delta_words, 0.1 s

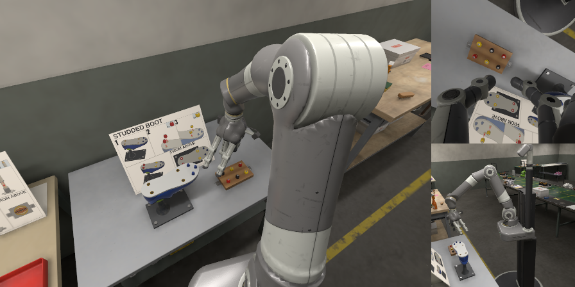R 62 614 552, 0 100 0, -60 0 -80, 26, tips 0 -26 175, 30 124 157, 0 24 178, -30 124 157. Base. Head -14 46. Camera 850, 0 72 70, 100 0 0

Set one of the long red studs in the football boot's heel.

R down 22 tipaway 0 open 1t500500500i500500500m500500500r500500500 B500500500
